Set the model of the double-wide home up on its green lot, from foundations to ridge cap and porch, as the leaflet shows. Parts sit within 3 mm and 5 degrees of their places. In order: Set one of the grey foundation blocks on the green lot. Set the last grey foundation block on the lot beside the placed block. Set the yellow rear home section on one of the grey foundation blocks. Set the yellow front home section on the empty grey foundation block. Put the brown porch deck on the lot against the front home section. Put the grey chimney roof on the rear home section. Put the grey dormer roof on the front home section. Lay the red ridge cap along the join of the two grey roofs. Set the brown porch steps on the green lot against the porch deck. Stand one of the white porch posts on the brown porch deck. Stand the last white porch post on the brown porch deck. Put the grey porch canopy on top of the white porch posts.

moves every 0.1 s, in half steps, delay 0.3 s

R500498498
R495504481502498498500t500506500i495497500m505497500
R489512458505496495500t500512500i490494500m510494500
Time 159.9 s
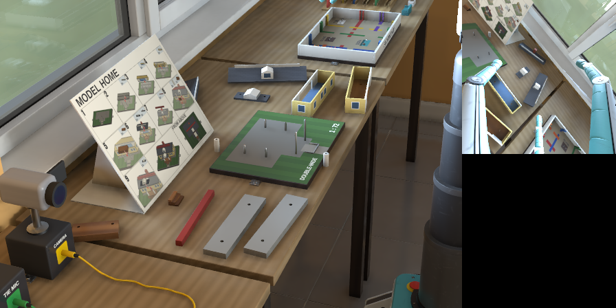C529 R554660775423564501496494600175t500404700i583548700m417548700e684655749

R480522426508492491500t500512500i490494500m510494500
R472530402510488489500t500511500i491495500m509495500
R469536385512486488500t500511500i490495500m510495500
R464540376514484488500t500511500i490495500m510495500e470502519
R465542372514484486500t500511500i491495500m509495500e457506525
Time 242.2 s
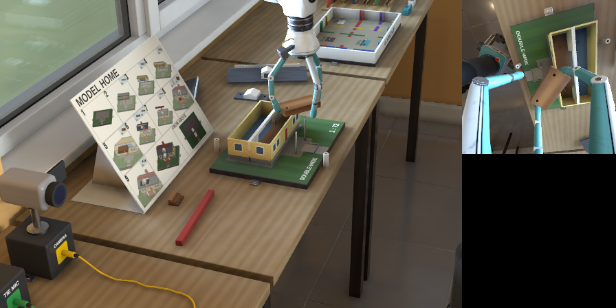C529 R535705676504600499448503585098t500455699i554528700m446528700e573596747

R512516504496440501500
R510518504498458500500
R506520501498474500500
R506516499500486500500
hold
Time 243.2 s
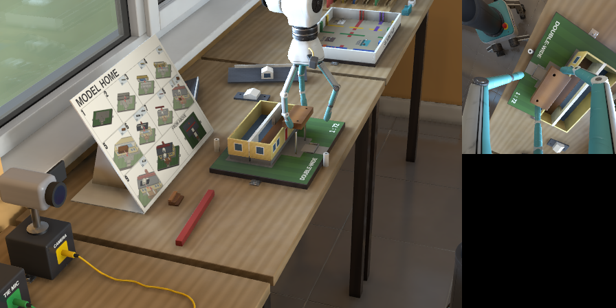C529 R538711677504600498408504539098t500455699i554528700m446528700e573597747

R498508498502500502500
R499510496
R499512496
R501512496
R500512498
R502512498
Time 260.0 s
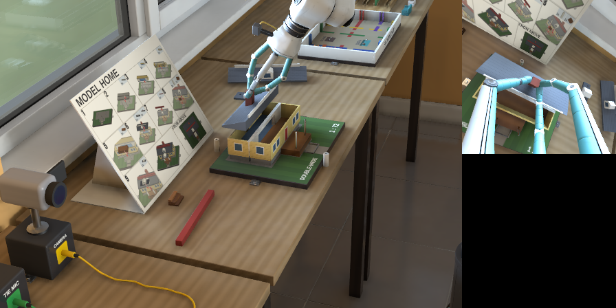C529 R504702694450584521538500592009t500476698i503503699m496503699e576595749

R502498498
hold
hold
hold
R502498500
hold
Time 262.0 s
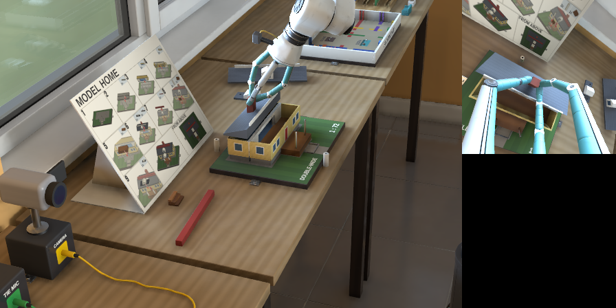C529 R505706694452585523539498592009t500476698i503503699m496503699e575600748

R502508498
hold
R502496498
hold
hold
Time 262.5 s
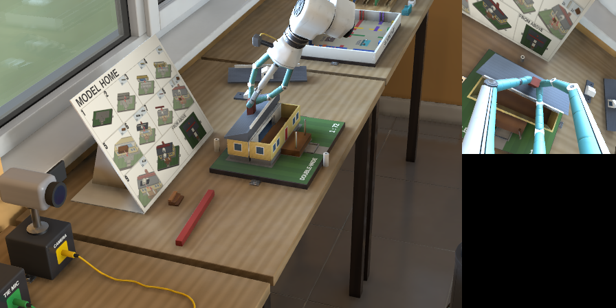C529 R505707694452584523539498592009t500477698i504503699m497503699e575601748

hold
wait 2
R504490499
R504484499
R504480499500502500500
R504478499
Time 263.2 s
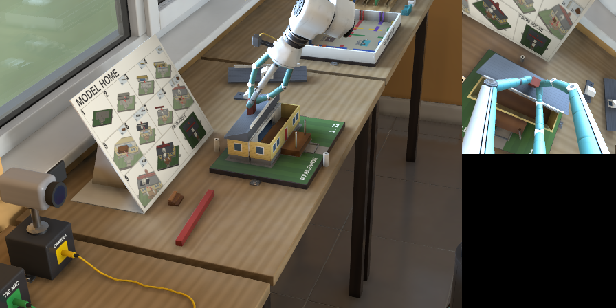C529 R505707694452585523539498592009t500476698i503503699m497503699e575601748

hold
hold
hold
hold
hold
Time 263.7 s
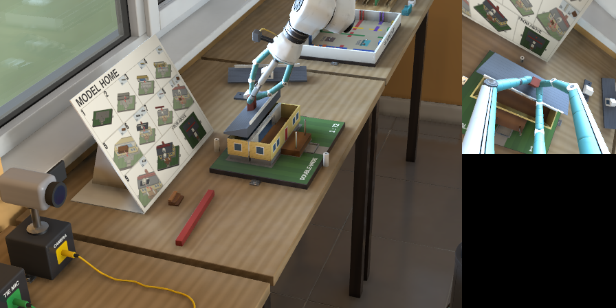C529 R505704694452585523540498592009t500476698i503503699m496503699e575598748

R502498498
R503500496498500500500
R501504496
R503504496496500497500
R502506498
R502506498
R502508498
R503508496
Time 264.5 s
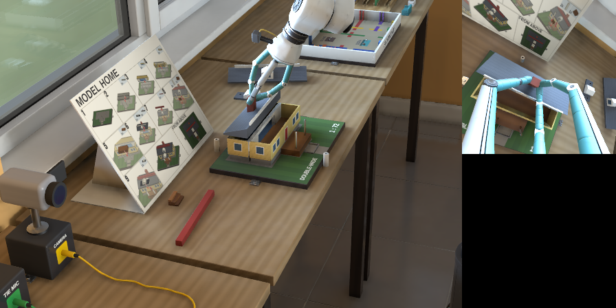C529 R505705693453586522540498592009t500476698i503503699m496503699e575598748

R503508496
R502508498
hold
hold
hold
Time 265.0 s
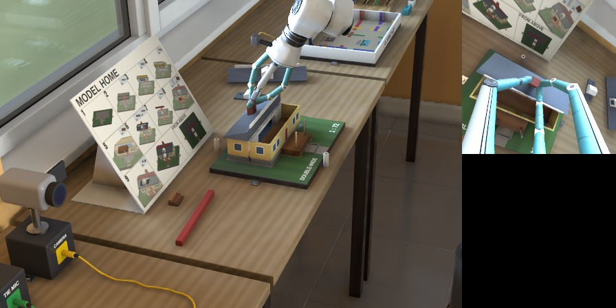C529 R505707693453586522540499592009t500476698i503503699m496503699e575600748

R502496498
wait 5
R502498498t500489500i509504501m491504501
hold
Rt500489500i510504501m491504501
Ri507503501m494503501
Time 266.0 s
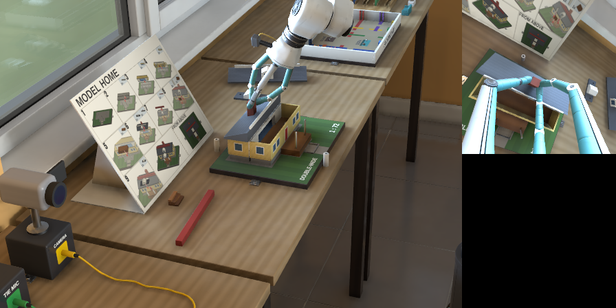C529 R505708693453586522540499592010t500476698i503503699m496503699e575600748

Rt500500501i503501500
Rt500502501i501501500
hold
hold
hold
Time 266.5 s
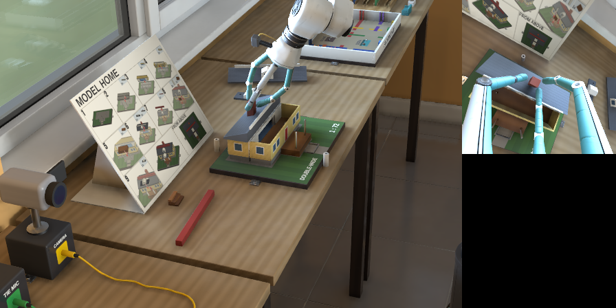C529 R505708693453586522540499592031t500465699i514508700m487508700e575600748

R505480509495510503500
R505466519491522507500
R506464537482542511500
R507476552473558516500
R507490564466572519500
R506500570464578522500
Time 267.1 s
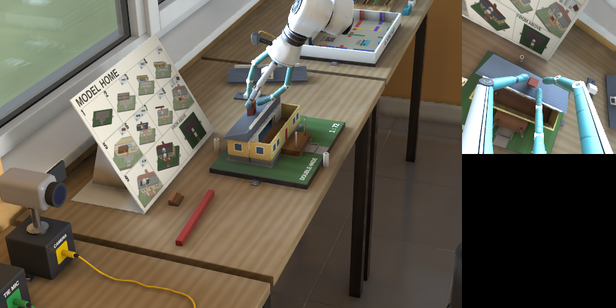C529 R505705695453586522546502589031t500467699i514508700m486508700e575595749

R508504570464580522500
R508508570463580524500
R508508572463580524500
R508508572463580524500
R508508572463580526500
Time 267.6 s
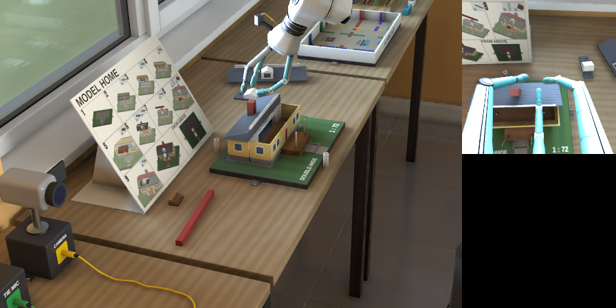C529 R506704709454585526580528553031t500467699i514508700m486508700e578584750

R508508572463580526500
R508510570463580526500
R508508572463580526500
R508508572463580526500
R508508572463580526500
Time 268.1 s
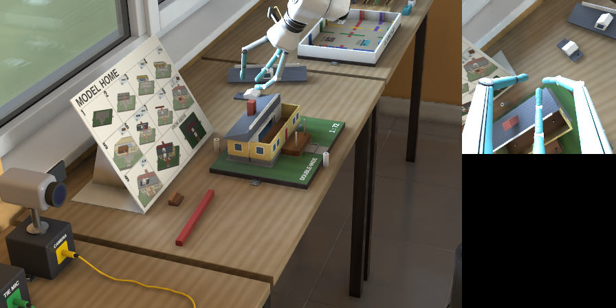C529 R507706724454584529587549494031t500467699i514508700m486508700e581578750

R508508572463580524500
R506508572463580524500e521496508
R506508572462580522500e523500508
R506508572462582520500e521500508
R506508572464582518500
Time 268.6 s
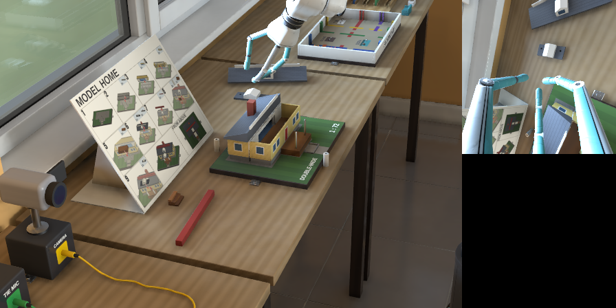C529 R508708739457584532558554439031t500467699i514508700m486508700e584575751

R504508572465582516500
R504506572467582515500
R504506572467584513500
R504506572470586511500
R502506571472586511500
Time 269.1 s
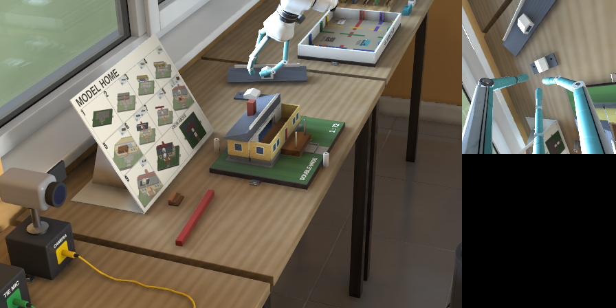C529 R510711754464587533506537407031t500467699i514508700m486508700e588575752

R502508571474586510500
R504508572476586510500
R504508572478588509500
R505506570480588509500
R505508570483588507500
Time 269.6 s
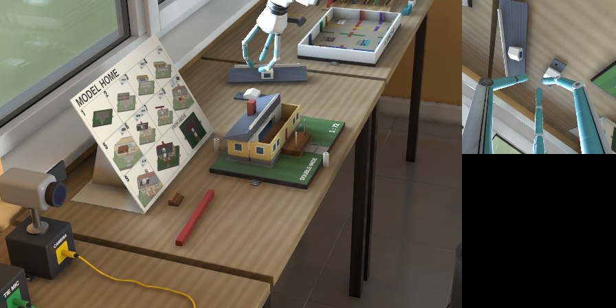C529 R511713769477592532449516416031t500467699i514508700m486508700e587576752

R505508570487588508500
R505510568491586507500
R504512561493580505500
R504512551495568505500
R503514541497556504500
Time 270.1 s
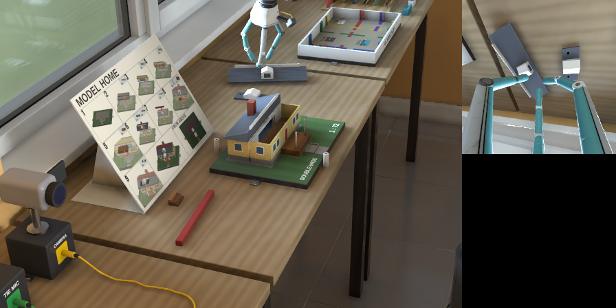C529 R512716784490595529409503460031t500467699i514508700m486508700e584581752

R503518529498540502500
R503518519500524502500
R503514509500512500500
hold
hold
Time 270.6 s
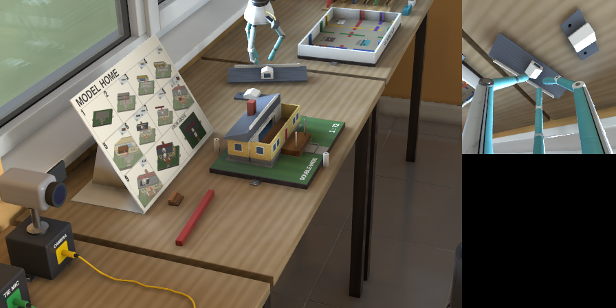C529 R513719793500596528400500501031t500467699i514508700m486508700e580589751

hold
hold
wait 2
Re502516500
Re504518501
Re504518501
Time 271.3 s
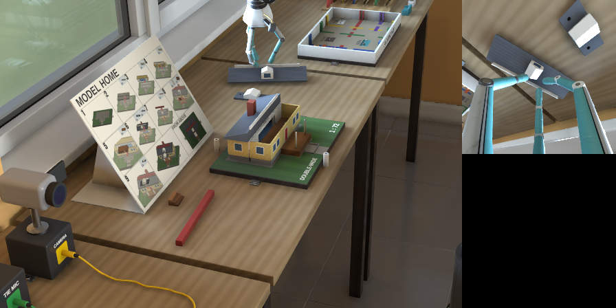C529 R513721794501596528400500505031t500467699i514508700m486508700e579590750

hold
Re502516500
Re502516500
Re502516500
Re502516500
Re502516500
Re502516500
Re502516500
Re502516500
Re502516500
Re502516500
Re502516500
Re502516500
Re502516500
Re502516500
Re502516500
Re502516500
Re502516500
Re502516500
Re502516500
Re502516500
Re502516500
Re502516500
Re502516500
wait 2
Rt500485501i496497500m504498500
hold
Rt500486500i496498500
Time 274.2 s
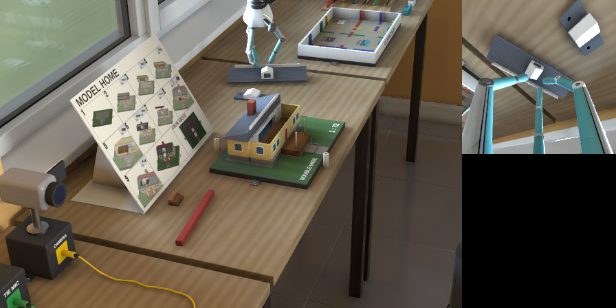C529 R513721794501596528400500505031t500467699i514508700m486508700e579590750

Rt500494500
hold
Rt500499500
hold
hold
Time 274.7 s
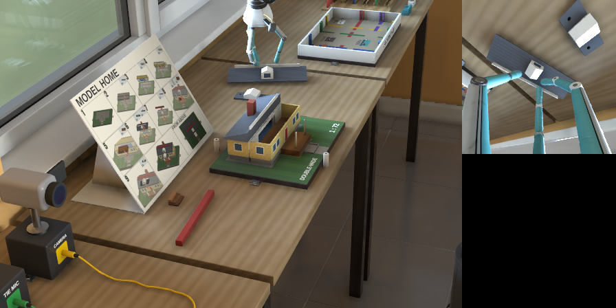C529 R513721794501596528400500505036t500449700i509506700m490506700e579590750

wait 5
R505500497
R505504495
R505508495
R505510497
R505510497
R505512497
R505512497
R504512499
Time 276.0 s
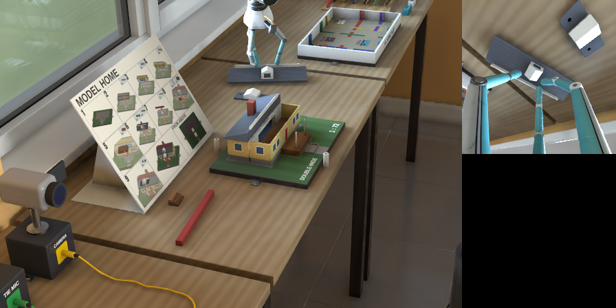C529 R513723794501596528400500505036t500449700i509506700m490506700e579591750

R502512498
R503512496500502502500
R503512496
R502510498
R502510498
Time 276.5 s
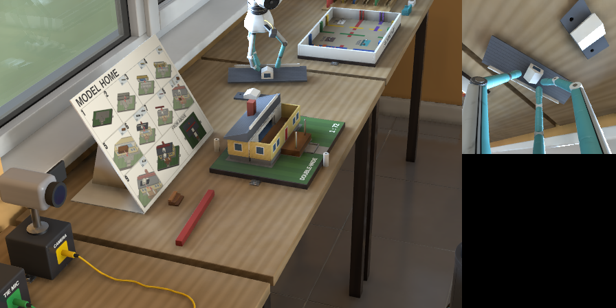C529 R513726794501596528400500505036t500449700i509506700m490506700e578593750

R502508498
R505506497
hold
R505500497
hold
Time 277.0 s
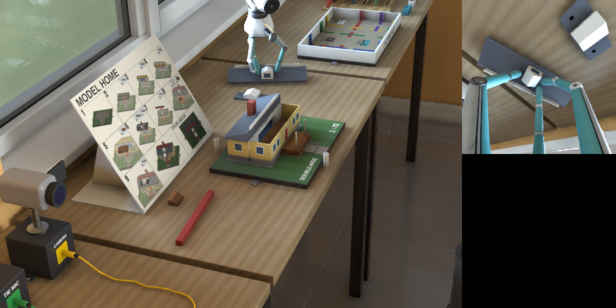C529 R513729794501596528400499506036t500449700i509506700m490506700e577595749

hold
hold
Rt500502500i497498500m503498500
Rt500505500i495497500m505497500
Rm505497500
Rt500505500i495497500m505497500
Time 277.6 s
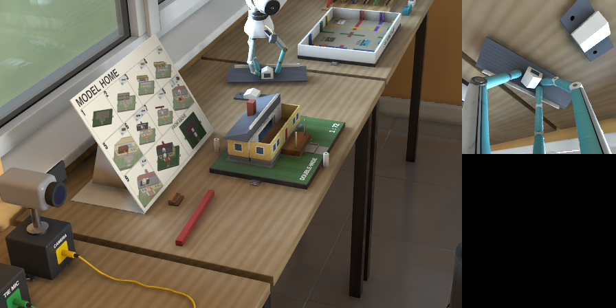C529 R513729794501596528400499506035t500449700i509505700m491505700e577595749

Rt500505500
Rt500505499
Rt500505499i492496497m508496497
Rt500515497i480489490m521488490
R502480498t500526494i468482481m532482481
R502454498t500529493i465480478m535480478
R502418498t500529493i464480478m536480478
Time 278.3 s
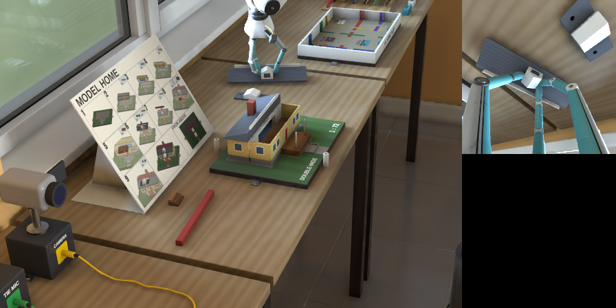C529 R513729794501596528400499506023t500457699i505502701m495502701e577595749

R505388497t500528494i465480479
R505366495
R505356493500498498500
R505356481500494498500
R505360460498488498500
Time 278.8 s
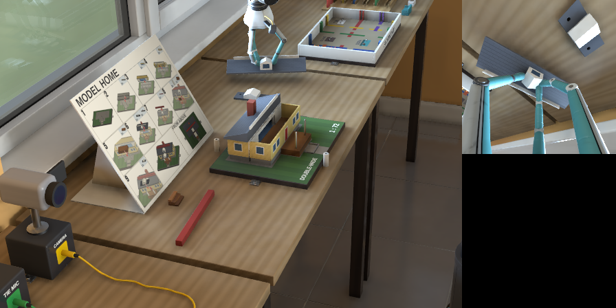C529 R513717794501596528400499506020t500459698i503502700m497502700e582585751

R508378430496480499500e552440505
R510402402496470499500e550448502
R512434378494464499500
R512462366496458497500
R512482358494456497500
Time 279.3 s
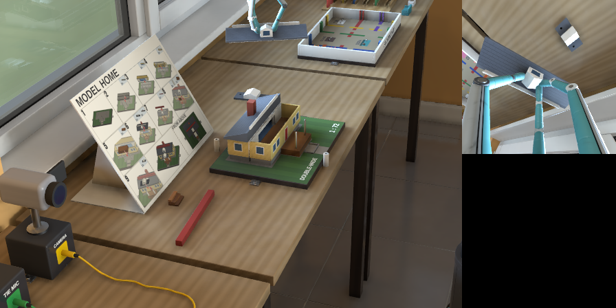C529 R513690787499596527400500498020t500459698i503502700m497502700e594569753

R512492356496456497500
R512496354496456499500
R512496354496456499500
R513498352496454499500e494506501
R513498352498454500500e488514502
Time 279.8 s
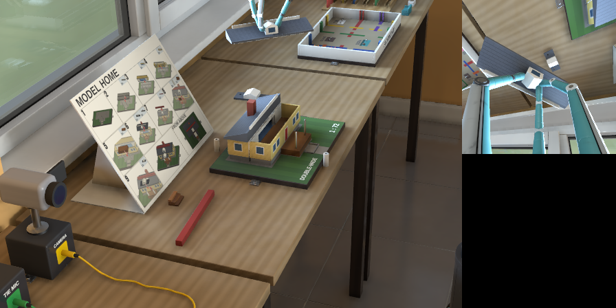C529 R515684760493597524405500469020t500459698i503502700m497502700e598563752

R513498352498454502500e485524504
R512498354500456502500e477526502
R512498354500456502500e469532501
R512498354500456502500e462538500
R510498354502454502500
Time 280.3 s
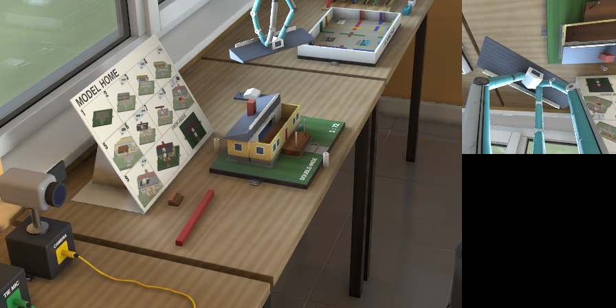C529 R517684730486597519419500441020t500459698i503502700m497502700e597566752

R512500354502454502500
R512512356502456502500
R511532362502458502500
R510556380501464504500
R507578408501472504500
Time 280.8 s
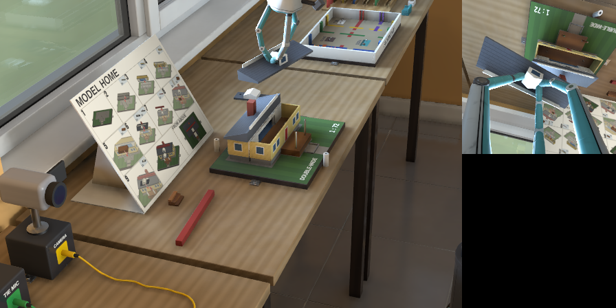C529 R518685701479597515442500419020t500459698i503502700m497502700e587576752

R508588440502482502500
R505586468
R504574487
R503556494
R504538499
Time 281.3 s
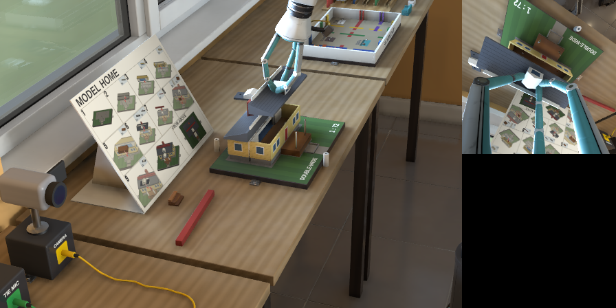C529 R519698681475596511460500408020t500459698i503502700m497502700e574595748

hold
hold
hold
hold
hold
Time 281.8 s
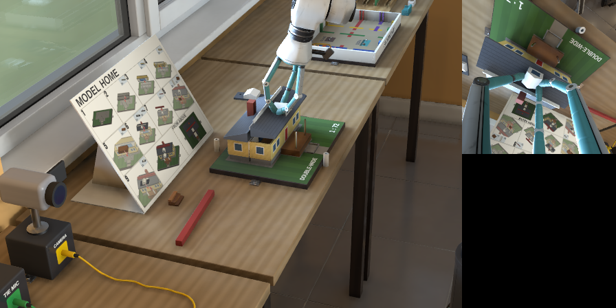C529 R520708680475596511461500408020t500459698i503502700m497502700e573600747

hold
hold
R502496500
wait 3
R502498498
R500500498502500502500
R500504498501498504500
R498506500501498506500
R498506500501498506500
R498506500501500508500
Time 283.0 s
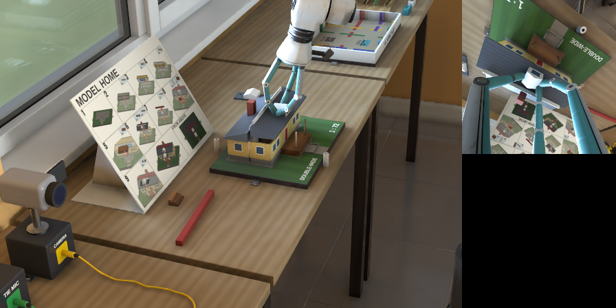C529 R519708680474596511461500408020t500459698i503502700m497502700e573601747

R498506500
R498506500499500506500
R500508500
R502508498
R502508498
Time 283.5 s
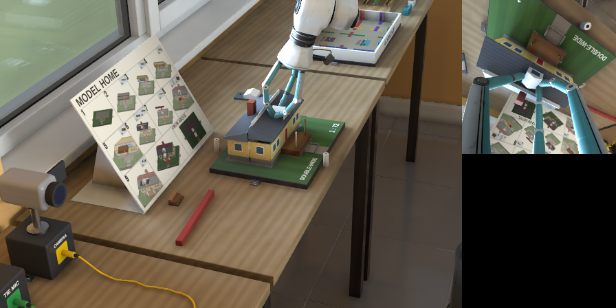C529 R518710680470595511461498408020t500459698i503502700m497502700e573602747

R502508498
R502508498
hold
R502502498
R502496498
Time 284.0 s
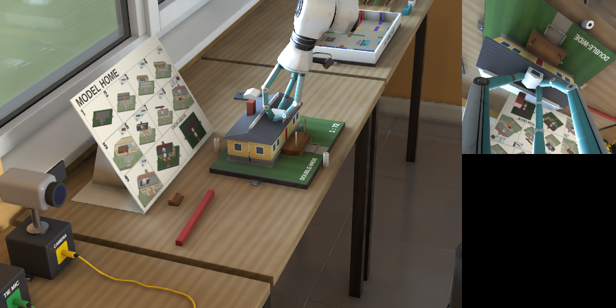C529 R518712680469594511462498408020t500459698i503502700m497502700e573603747

hold
hold
hold
hold
hold
Rt500490500i506503500m494503500
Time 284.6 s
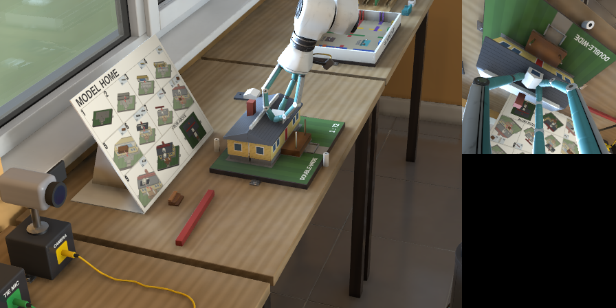C529 R518712680469594511462498408020t500459698i503502700m497502700e573603747

Rt500485500
Rt500484500
Rt500491500
Rt500503501i501501500
Rt500507501
hold
Rt500503500
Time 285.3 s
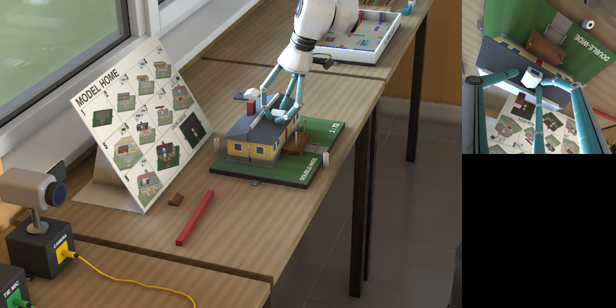C529 R518712680469594511462498408038t500444699i509505700m491505700e573603747

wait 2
R501472496500498500500
R496448487502492500500
R478434462503474505500
R461442431505454507500
R443462405508436512500
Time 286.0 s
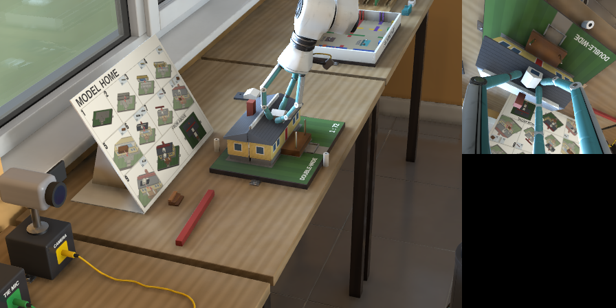C529 R518711680469594510462498408034t500451699i509505700m491505700e573601747

R433482391510426514500
R428496384512422514500
R426502384514420513500
R427504382512420510500
R424504384511420506500
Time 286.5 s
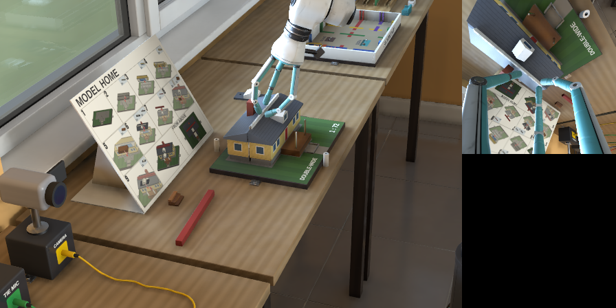C529 R508702664461592502497501400034t500451699i509505700m491505700e568610742

R422506383508418501500
R420504383505418497500
R420506385501416492500e433516430
R420510387498416489500
R421524391492418488500
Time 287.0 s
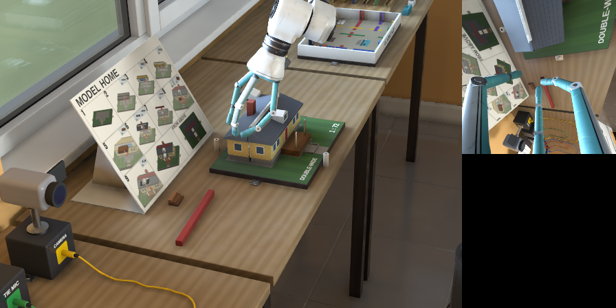C529 R492704640461591486551509414034t500451699i509505700m491505700e556623729

R428542399489424490500
R443566417489438494500
R461584441492456499500
R481588468
R494580487498488502500
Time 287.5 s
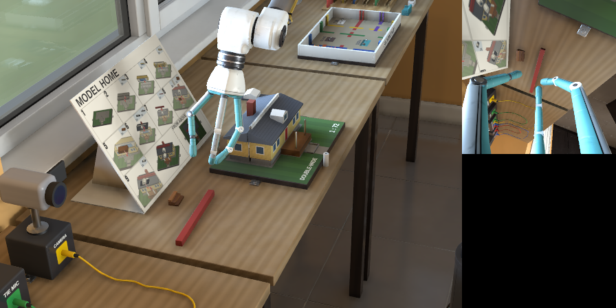C529 R477709617482592467589501454034t500451699i509505700m491505700e543627712

R501562496
R502546500
R504528499
hold
hold
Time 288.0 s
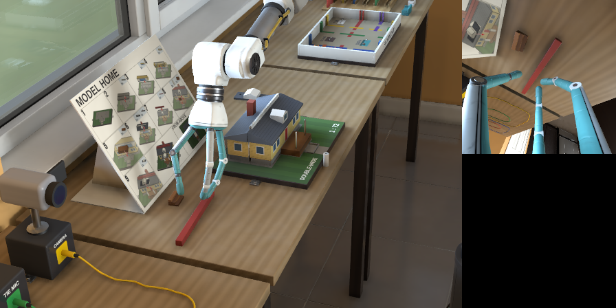C529 R474725610488591461595500469034t500451699i509505700m491505700e542633704

R502498500
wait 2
R502498498
R502502498
R503508496
R503510496500502500500
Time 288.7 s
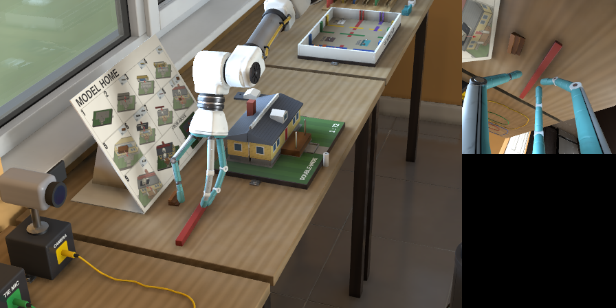C529 R473728610487591461595500469034t500451699i509505700m491505700e542634704

R501512496
R502510498
R502512498
R502512498
R502512498
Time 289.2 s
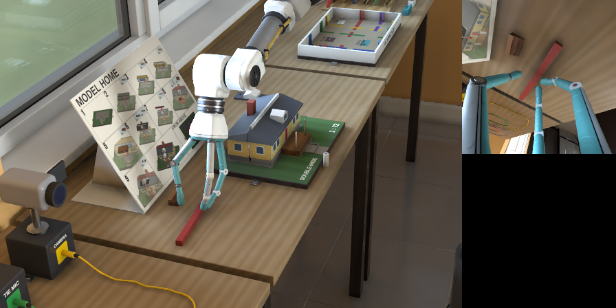C529 R473731610487591462595500468034t500451699i509505700m491505700e542635703

R502510498
R502510498
R502508498
R502506500
hold
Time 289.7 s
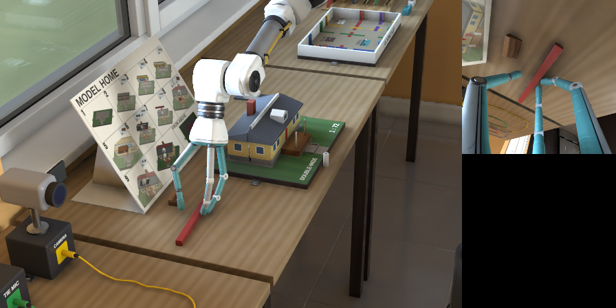C529 R473733610487591461595500468034t500451699i509505700m491505700e542637702

hold
Ri502500501
R502500498i504500501
Ri505500502
Rt500503500i499499500m503498499
Rt500505500i497498500m505497499
Rt500505500
Rt500505500i497498501m504498500
Rt500505500i498498501m504499500
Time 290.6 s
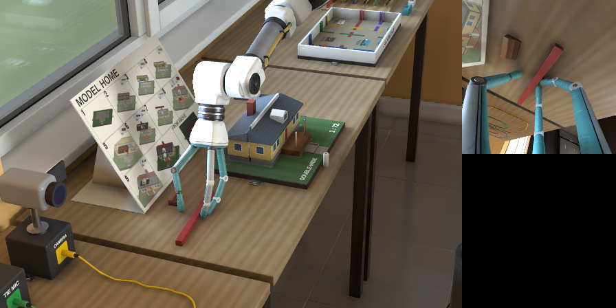C529 R473734610487591461595500468031t500452699i508505699m492504700e542637701

Rt500505500i497498500
Rt500505500i497498500
Rt500505500
Rt500505500
Rt500505500
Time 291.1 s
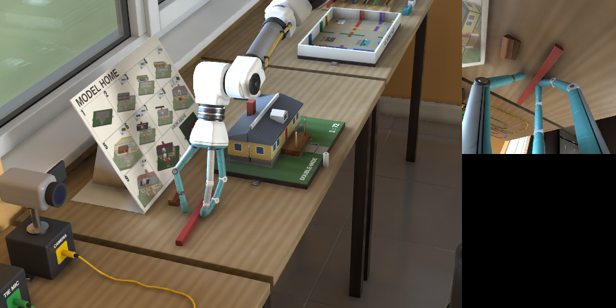C529 R473734610487591461595500468021t500460699i505503700m495502700e542637701

Rt500505500
Rt500505500
Rt500505500
Rt500505500
Rt500505500
